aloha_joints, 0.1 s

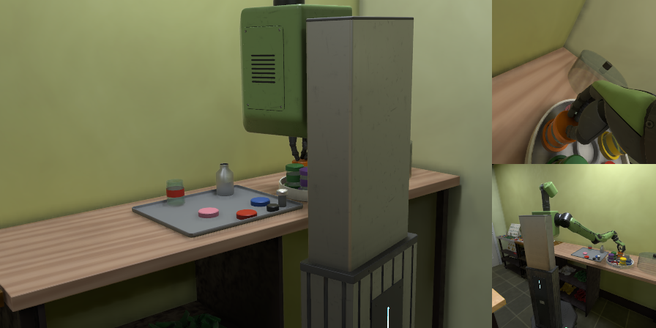R joints 34 45 53 -84 76, 474 -650 108, 2 -2 -100, -18 -98 1, 14, tips 15 33 123, 23 63 125, 6 63 124, -10 40 66. Torso joints 797. Base. Camera -630 951 496, 63 -75 -21, -77 -64 -3
[0.589, 0.781, 0.923, -1.468, 1.324, 0.15, 0.015, 0.033, 0.123, 0.023, 0.063, 0.125, 0.006, 0.063, 0.124, -0.010, 0.040, 0.066, 0.797, 0.000, 0.000, 0.000]

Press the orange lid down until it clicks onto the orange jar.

[0.604, 0.780, 0.922, -1.515, 1.332, 0.64, 0.015, 0.000, 0.124, 0.025, 0.085, 0.126, 0.007, 0.087, 0.126, -0.010, 0.040, 0.066, 0.795, 0.000, 0.000, 0.001]
